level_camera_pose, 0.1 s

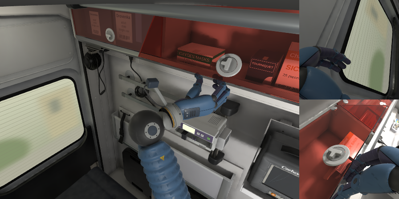R 165 234 500, 38 -21 90, 92 -4 -40, 36, tips 14 15 145, 20 65 142, 6 68 142, -10 69 137. L -816 459 540, 0 100 0, 11 0 -99, 116, tips 15 27 139, 23 -111 142, 6 -111 142, -10 -112 137. Camera 2058, 1 53 85, 100 -1 0
R541559375538479590592496460036t500500500i500500500m500500500r500500500 L296615385500600500511500401116t500500500i500500500m500500500r500500500

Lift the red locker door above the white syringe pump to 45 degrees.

R537553369538483591592495460038i503502501m500500499
